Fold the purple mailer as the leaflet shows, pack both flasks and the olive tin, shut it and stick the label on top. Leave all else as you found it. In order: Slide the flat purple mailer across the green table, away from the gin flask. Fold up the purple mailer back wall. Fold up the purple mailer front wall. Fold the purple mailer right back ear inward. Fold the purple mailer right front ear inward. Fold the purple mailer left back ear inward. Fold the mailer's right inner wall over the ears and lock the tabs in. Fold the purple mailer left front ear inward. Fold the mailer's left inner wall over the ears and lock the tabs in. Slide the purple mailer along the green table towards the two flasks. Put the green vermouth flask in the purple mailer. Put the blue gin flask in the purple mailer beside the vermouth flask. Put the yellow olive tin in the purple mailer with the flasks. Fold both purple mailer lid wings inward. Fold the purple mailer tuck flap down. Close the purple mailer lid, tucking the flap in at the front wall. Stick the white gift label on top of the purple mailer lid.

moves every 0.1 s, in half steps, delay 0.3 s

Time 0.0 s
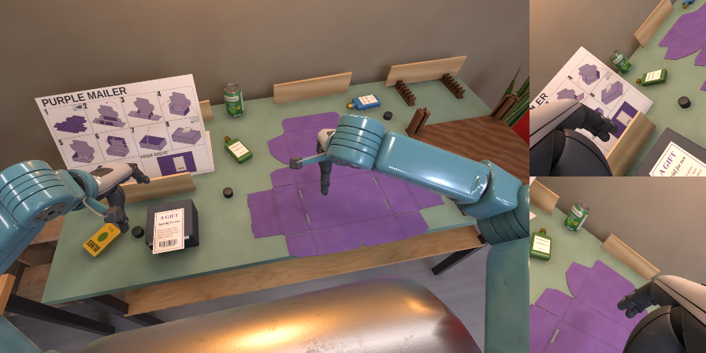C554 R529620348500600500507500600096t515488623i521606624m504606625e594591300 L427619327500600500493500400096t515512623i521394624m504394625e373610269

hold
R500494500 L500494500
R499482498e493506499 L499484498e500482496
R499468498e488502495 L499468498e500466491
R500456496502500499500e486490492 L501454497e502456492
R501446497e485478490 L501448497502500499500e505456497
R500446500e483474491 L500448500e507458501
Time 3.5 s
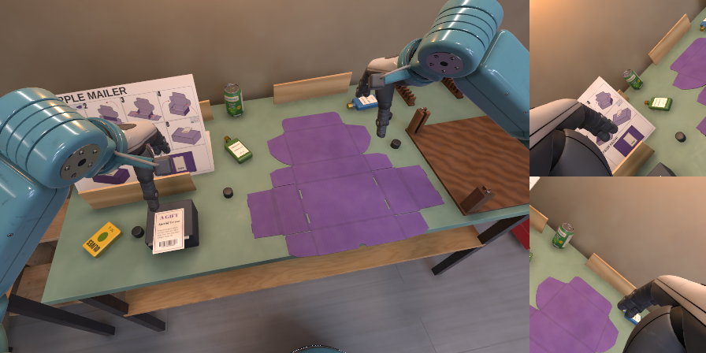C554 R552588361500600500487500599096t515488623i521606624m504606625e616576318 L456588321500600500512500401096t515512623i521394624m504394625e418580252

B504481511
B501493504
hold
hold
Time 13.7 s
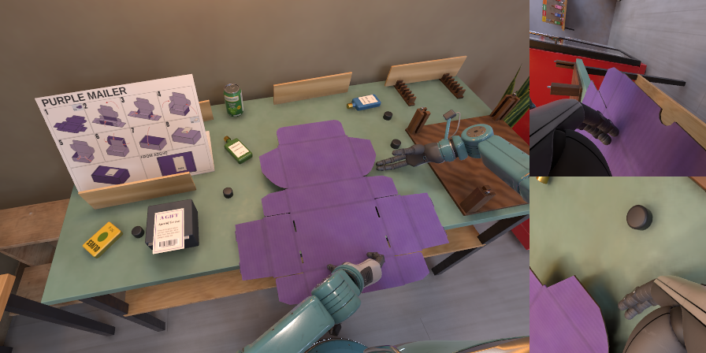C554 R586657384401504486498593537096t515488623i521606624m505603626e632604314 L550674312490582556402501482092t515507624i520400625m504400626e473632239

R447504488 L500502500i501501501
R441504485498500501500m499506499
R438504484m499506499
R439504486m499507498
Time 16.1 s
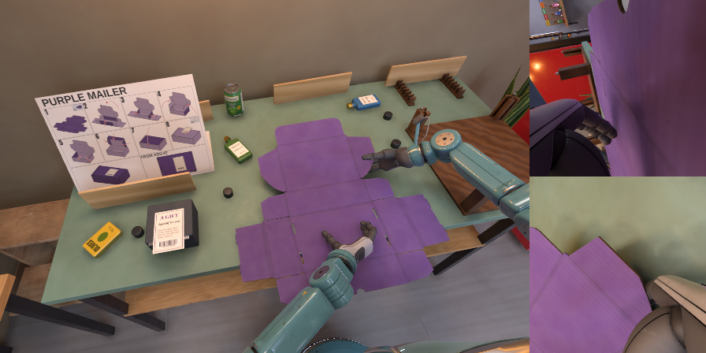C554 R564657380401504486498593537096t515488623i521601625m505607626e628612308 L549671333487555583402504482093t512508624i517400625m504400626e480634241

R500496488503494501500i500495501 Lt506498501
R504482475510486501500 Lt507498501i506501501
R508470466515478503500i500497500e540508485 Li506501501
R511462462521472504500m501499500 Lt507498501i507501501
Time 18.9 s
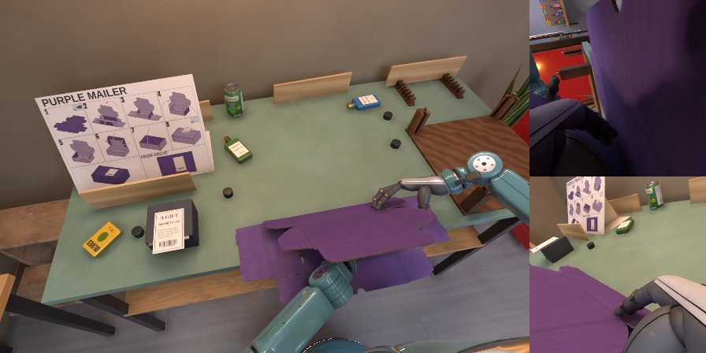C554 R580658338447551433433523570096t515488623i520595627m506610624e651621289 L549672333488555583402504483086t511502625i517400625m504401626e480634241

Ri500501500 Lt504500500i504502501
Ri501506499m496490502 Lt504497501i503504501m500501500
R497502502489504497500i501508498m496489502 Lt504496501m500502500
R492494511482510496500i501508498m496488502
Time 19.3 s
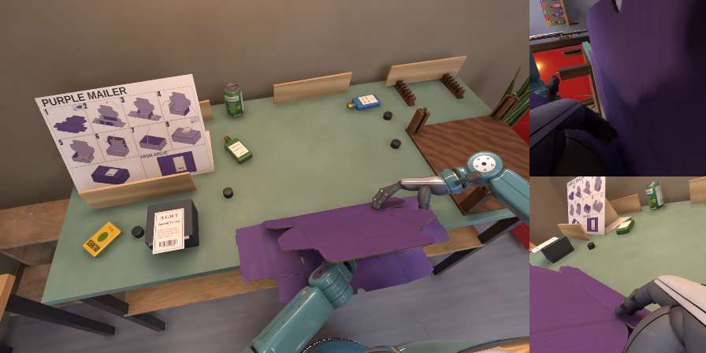C554 R580657338447551433433523570096t515488623i520597626m505610624e651621289 L549672333488555583402504483088t512503625i517400625m504401626e480634241

R491488521474516499500t501501500 Lt504498500m500501500
R491482528470520501500m497490502 Lt504499500i504503501
R488484532471520502500m498493501 Lt504500500m500499500
R487486535472520504500 Lt504501500i504502501
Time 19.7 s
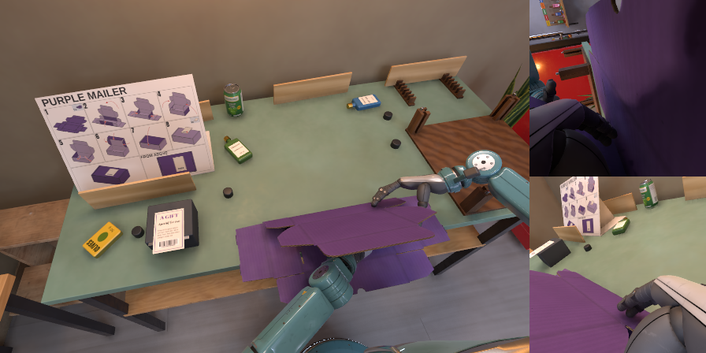C554 R579655340442545432437529572096t514487623i521606624m503604626e649621290 L549672333487555583402504482086t511502625i517400625m504402626e480634241

R510490542474518503500m500498500
R541492553478516501500m500501500 Lt504502500i504501501m500499500
R570496555481514499500m501505499 Li504501500
R589496553484510500500m502505499
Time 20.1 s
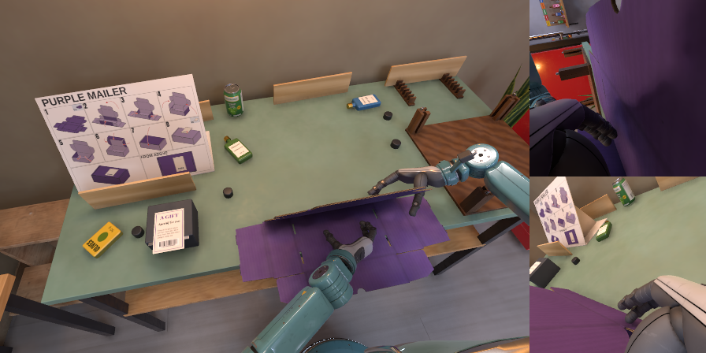C554 R578652348432530433446541573096t516488623i521606624m501599627e646620294 L549672333488555583402504483087t511502625i517400625m504402626e480634241

R601498544490506499500t499500500m502505499 L491502500490498503500t504502500
R603498532501502497500 L483486503479496500500
R584502510514496497500 L479476503473492497500t503502500
R557504486526490497500 L477472499472486495500t501502500i501501501m500499500
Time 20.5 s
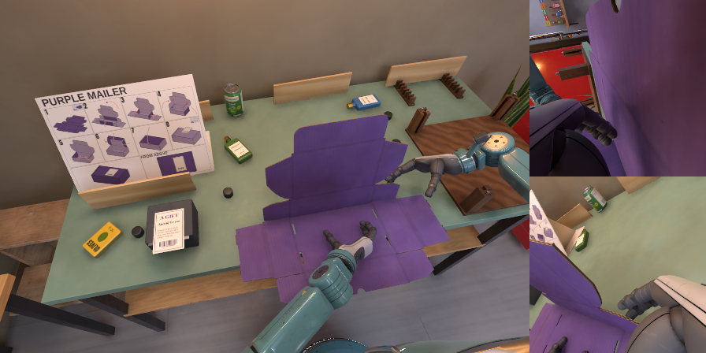C554 R595650358427522435451550572096t516488623i521606624m503605626e647612303 L548671333487557581402504482089t512503625i518399625m504401626e479634242

R534506471532488496500 L477478497475478493500
R521504468535486497500 L478486498477474492500
R514504464536486496500e544514452 L478492498479472491500
R513504465535486497500e543510450 L478492498482472492500
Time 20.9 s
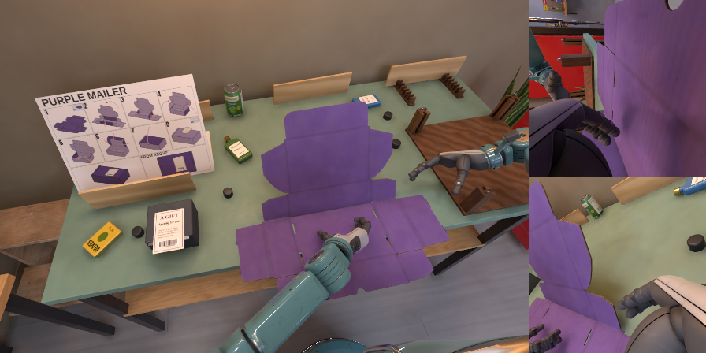C554 R609651357431534436448539576096t515488623i521606624m504606625e653610301 L543667333482571568404503472091t515506625i521400626m504400626e475632247

R513506463535486497500 L478492498482470492500
R514506464536486498500 L479492500480470493500
R514506464536486498500 L477494504477476492500
R513506463535486497500 L475496505475482489500
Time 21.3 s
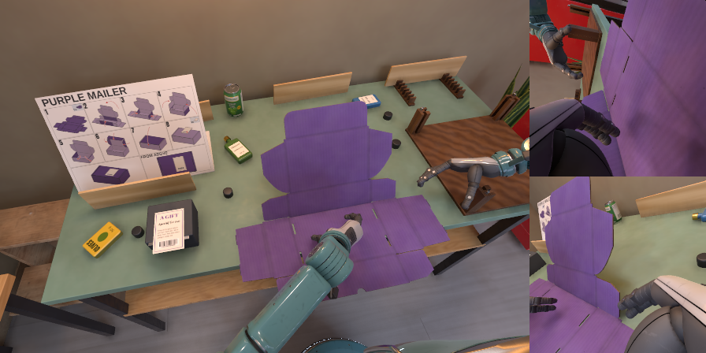C554 R613653350439553441441519578096t515488623i521606624m504606625e662613290 L538665332475582552412503452091t515506625i521400626m504400626e479633246

R513506463535486497500 L473502508473492485500
R514506464533486497500 L476506514471502484500
R514506464533488497500 L477508515471508484500
R514506464535488497500 L479508516472510483500
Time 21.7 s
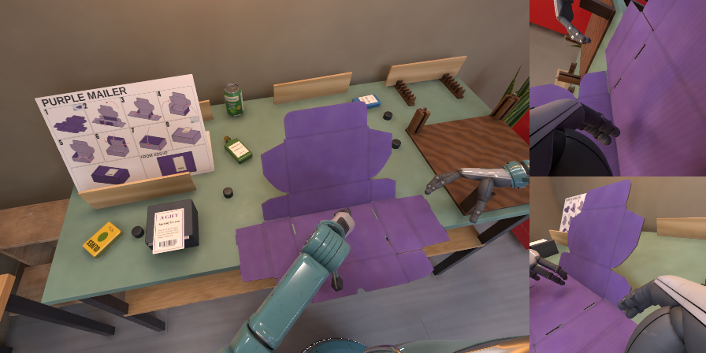C554 R616655342446569452433500574096t515488623i521606624m504606625e668614279 L533665332476592532420500440091t515506625i521400626m504400626e480633249

R511506462536486498500 L480512514474510482500
R508508461535486497500 L482516513478510485500
R502510462535486497500 L487522510485506490500
R496510464535486497500 L496528505493502495500
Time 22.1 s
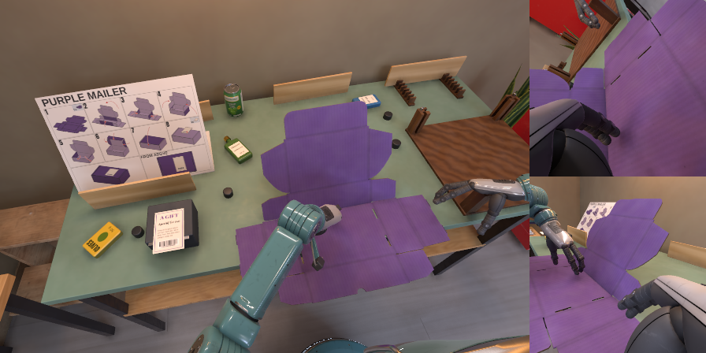C554 R619657335452581467426483565096t515488623i521606624m504606625e673614268 L529667335489599513416498446091t515506625i521400626m504400626e475628257

R487510464535486497500 L500522500
R480512465535486497500 L498518497i500499499m500498500
R477514467533486497500
R477512467533486497500 Lt500500499m500497500
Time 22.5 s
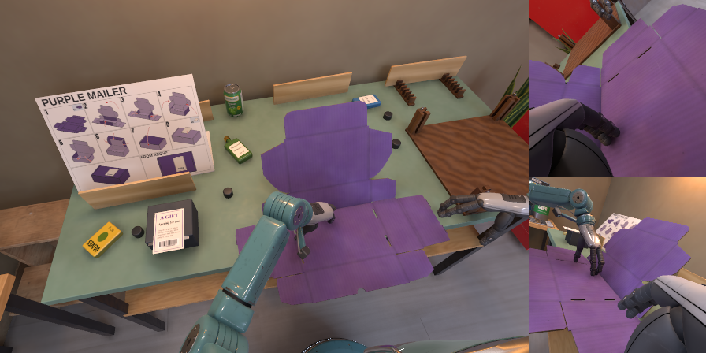C554 R619659328457589485419470551096t515488623i521606624m504606625e675615257 L528670336496600508414500448090t515506625i521401626m504402625e475627260

R476512465535486497500 Lm500497501
R476514465536486498500
R476514465535486497500 Lm500497501
R477514467535486497500 Lm500496501
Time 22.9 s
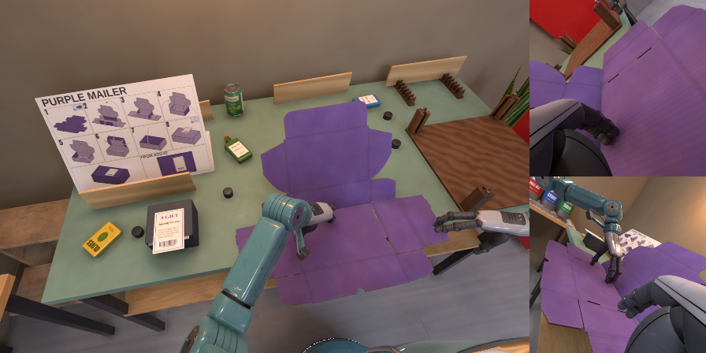C554 R614661321460591504414461533096t515488623i521606624m504606625e673617247 L528671336496600508414501448091t515507624i521400625m504401624e475627259

R476514465535486497500
R476514465535486497500
R477514467535486497500 Lt500499501
R479514466536486498500 Li500501501m500495502
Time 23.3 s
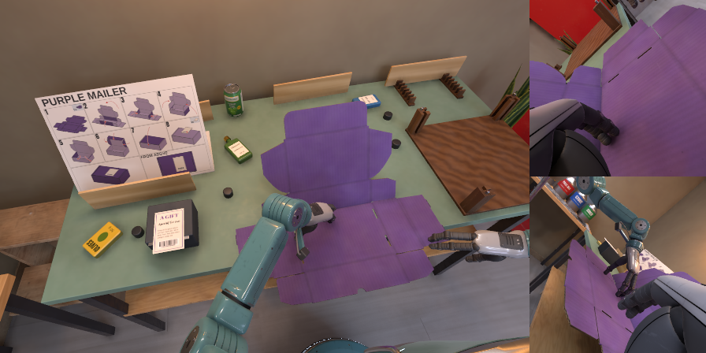C554 R608665313460588526410457510096t515488623i521606624m504606625e668619236 L528671336496600508414501448092t515507624i521400625m504401625e475627259

R478514464536486498500
R477516467535486497500
R477516467535486497500 Lm500494501
R477516467535486497500
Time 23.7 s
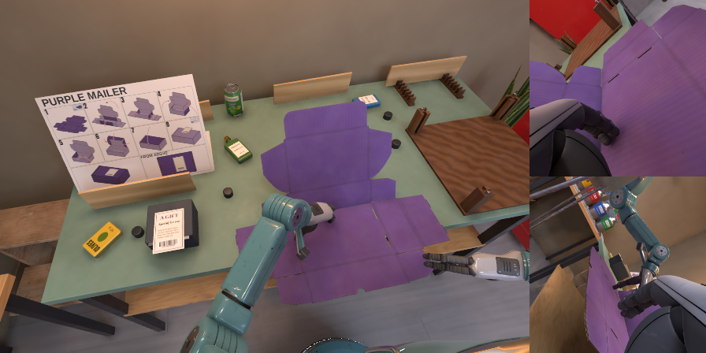C554 R604667307459580543410458492096t515488623i521606624m504606625e663620226 L528670336496600508414501448091t515506624i521400626m504401626e475627259

R477516467535486497500 Lm499493500
R480516468535486497500
R483514473530488497500 L501518497
R486512480521492497500 Lm499493500
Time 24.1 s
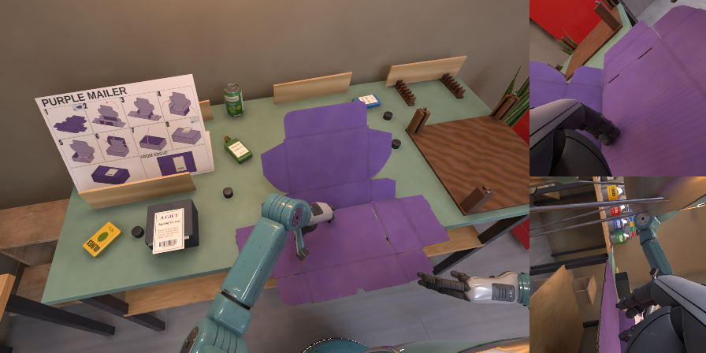C554 R599670300455568558411465473096t515488623i521606624m504606625e656620217 L528670336497600509414502448090t515506625i521400626m504401626e475627259

R491508489512496498500
Li500500499m499492500
hold
hold
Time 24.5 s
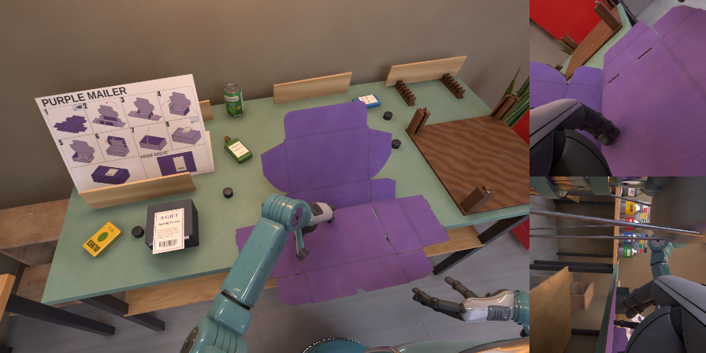C554 R595672295453558566412472462096t515488623i521606624m504606625e652620213 L528670336497600508414501448091t515506625i521400626m504401626e475627259

Li500499500
Lm500491500
Lm500491499
R499502503
Lt500501499
hold
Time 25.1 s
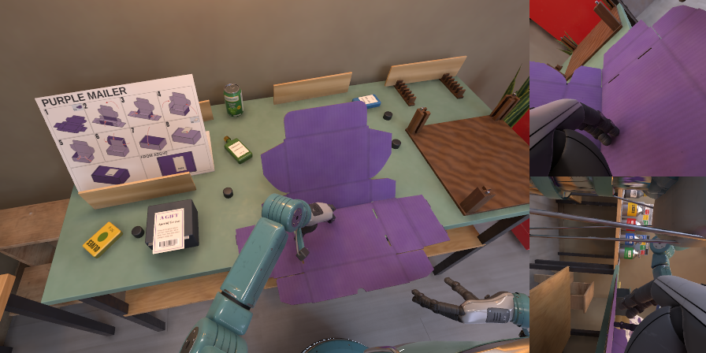C554 R595672295453558566412472461096t515488623i521606624m504606625e652619213 L528670336497600508414501448091t515506625i521400625m504401625e475627259

hold
Li500501500m500500501
Lt501499501m500502501
Lm500504501
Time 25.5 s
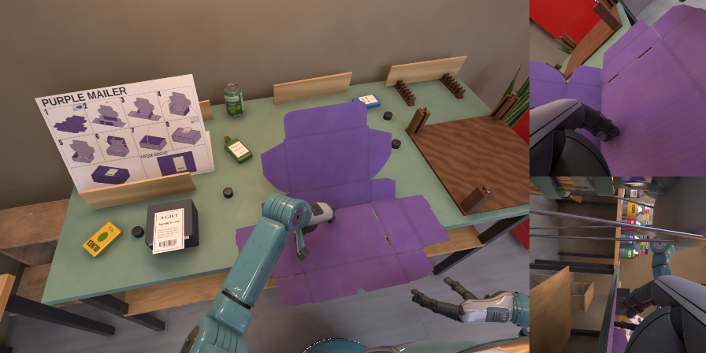C554 R595672296453558566412472461096t515488623i521606624m504606625e652620213 L528671336496600508414501448096t515507624i521400625m504393625e475627259

Lm500505501
Lm500506501
Li501500501m500507501
R495508503 Lt501498501m500508501
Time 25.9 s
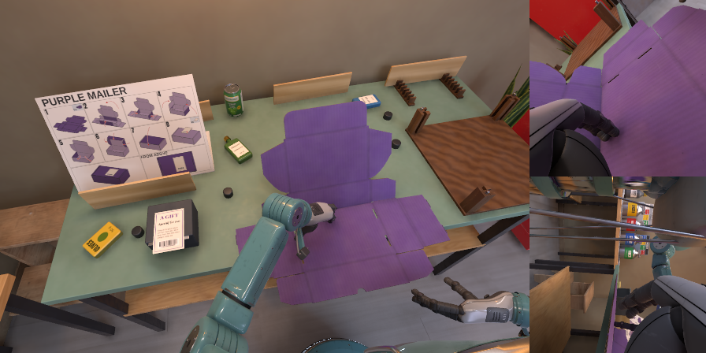C554 R595672296453558566412472461096t515488623i521606624m504606625e652620213 L528671336497600508414501449096t515508624i521400625m504394625e475627259

R481530504 Lm500508500
R465552508 Lm500508500
R452558518 Lt501498500i501499499m500508500
R448546527500500500500
R453516535 Lt501498500i501499499m500505501
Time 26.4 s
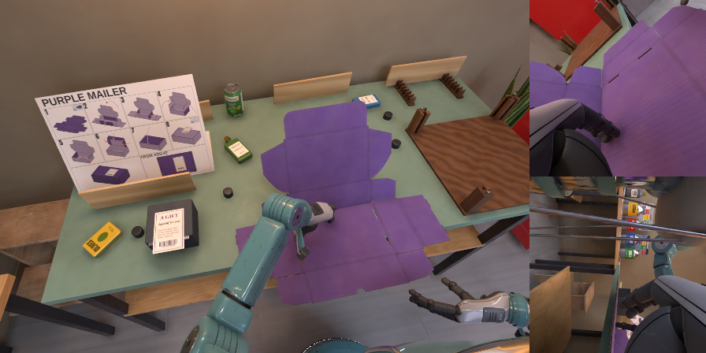C554 R593676296453558566412472461096t515488623i521606624m504606625e649623215 L528671336497600508414501448093t515507625i521401626m504398625e475627259

R461484533496504500500
R469456518491510500500 Lm501503501
R468442504488516500500
R458440503486518499500 Lm501502501
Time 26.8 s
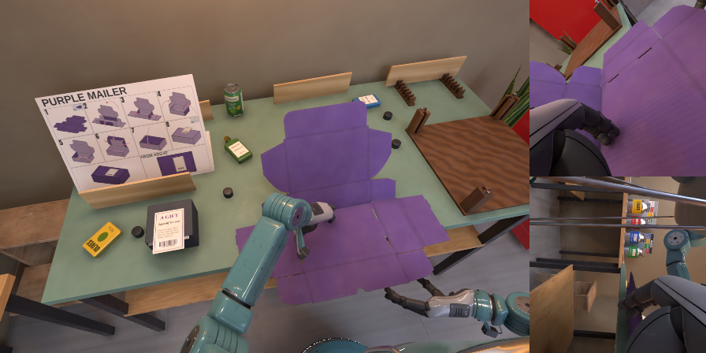C554 R582683302453558566412472462096t515488623i521606624m504606625e643628221 L528671336496600508414501448092t515507624i521400625m504401625e475627259

R450444510481516499500m497503499e494500497 Lt500496501m501502501
R449452515472514500500e496510521 Lm501501501
R452460520465510499500e489522538
R455466525463508500500m497504499e477528549 Lm501500501
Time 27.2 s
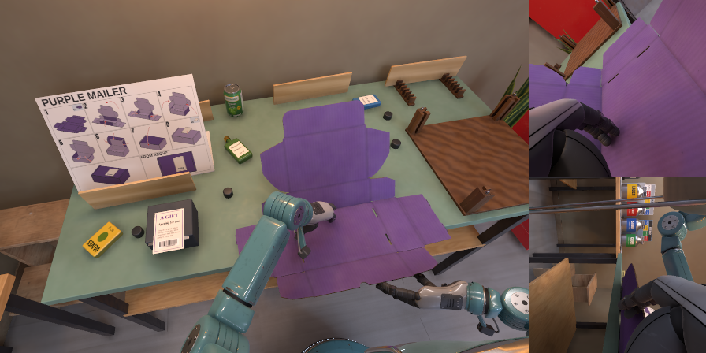C554 R575672303460565565408471473096t515488623i521606624m506604626e642627218 L528670336495600508414500448092t515508624i521400625m504402625e475627260

R455470530463510500500m496505499e470530556
R459476532463512500500e467528560 Lt501496501i500500501
R464482534463514500500m495507499e470524561 Lm501499501
R471490535464518502500e473518554 Lt501496501
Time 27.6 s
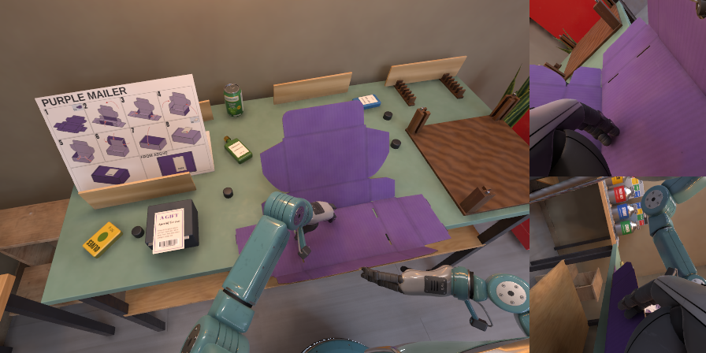C554 R564665306466581548406467488096t515488623i521606624m506603625e638632228 L528670336495600508415500448092t515507624i522400625m504402625e475627260

R478498535467522503500e478514547
R486504536470522503500m496505499e486510545 Lm501499501
R490510535471520502500e490508543
R493514532476518502500m497503500e492506534 Li499501499
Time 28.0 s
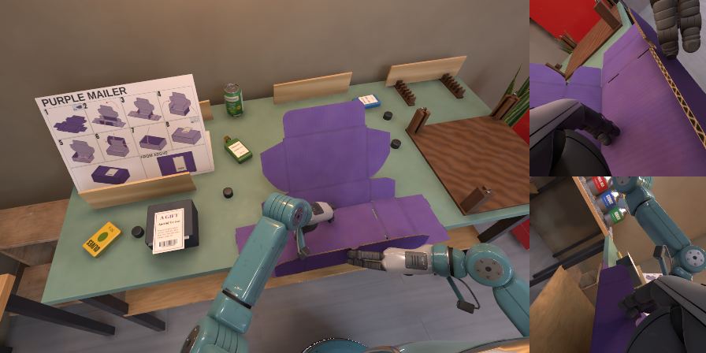C554 R559663311469590532406466505096t515488623i521606624m504607625e633636239 L528670336496600508415501448090t515505625i522399626m504401625e475627259

R495512524483514503500m498502500e493504525 Lt501499500m501498501
R499510514491508500500e497502511
Rm497501500
hold
